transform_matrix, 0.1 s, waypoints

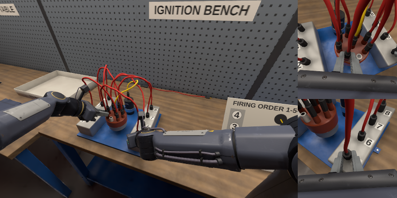R 416 54 961, 68 25 -69, 34 -94 0, 19. L 500 225 1013, 53 -49 -69, -68 -73 1, 14. Base. Camera 57 1 1433, 80 1 -60, 1 -100 0
right matrix: 0.647 0.339 0.683 0.416 0.231 -0.941 0.248 0.054 0.726 -0.003 -0.687 0.961; gripper: 0.019
left matrix: 0.510 -0.680 0.528 0.500 -0.466 -0.733 -0.494 0.225 0.723 0.006 -0.691 1.013; gripper: 0.014
base: 0.000 0.000 0.000

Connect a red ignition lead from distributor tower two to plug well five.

right matrix: 0.666 0.340 0.664 0.414 0.240 -0.941 0.241 0.054 0.707 -0.001 -0.708 0.945; gripper: 0.000
left matrix: 0.522 -0.681 0.513 0.501 -0.484 -0.732 -0.479 0.225 0.702 0.002 -0.712 1.005; gripper: 0.000
base: 0.000 0.000 -0.001
